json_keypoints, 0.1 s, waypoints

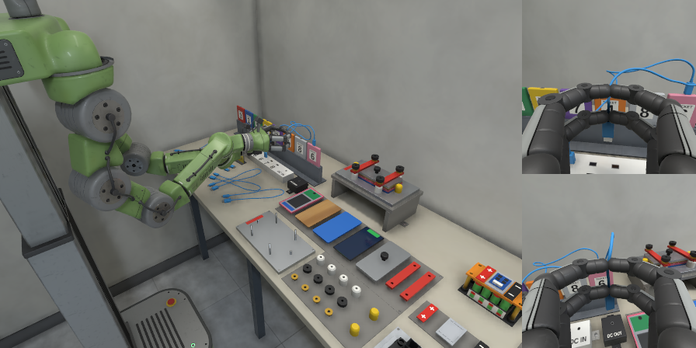R 670 -114 1049, 98 -17 -11, -17 -98 -5, 0, tips 19 -7 130, 18 6 131, -18 7 131, -18 -8 131. L 713 50 989, 99 10 5, 10 -99 -2, 0, tips 18 6 131, 18 -4 131, -18 -8 131, -18 7 131. Base. Camera 28 -934 1557, 45 71 -54, 83 -56 -5
{"right": {"points": [552.1, -93.6, 1062.0, 671.4, -103.8, 1049.3, 667.9, -123.5, 1048.4], "thumb": [18.5, -7.4, 130.1], "index": [18.4, 5.8, 131.3], "middle": [-18.4, 7.1, 130.7], "ring": [-18.4, -7.7, 130.6]}, "left": {"points": [593.9, 38.6, 983.3, 714.2, 40.4, 988.9, 712.2, 60.3, 989.3], "thumb": [18.4, 5.8, 130.7], "index": [18.4, -4.4, 130.6], "middle": [-18.4, -7.5, 131.0], "ring": [-18.4, 7.0, 131.2]}, "base": [0.0, 0.0, 0.000]}

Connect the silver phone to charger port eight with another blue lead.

{"right": {"points": [558.9, -98.9, 1050.9, 679.0, -108.1, 1051.5, 675.8, -127.8, 1051.0], "thumb": [18.4, -0.5, 126.2], "index": [18.4, -7.5, 122.0], "middle": [-18.4, -4.9, 122.7], "ring": [-18.4, 5.2, 122.6]}, "left": {"points": [606.2, 30.7, 962.7, 726.6, 33.3, 960.0, 724.5, 53.1, 960.6], "thumb": [18.4, -2.6, 124.9], "index": [18.4, 8.8, 122.1], "middle": [-18.4, 5.4, 122.6], "ring": [-18.4, -6.4, 122.7]}, "base": [-0.1, 0.7, 0.000]}
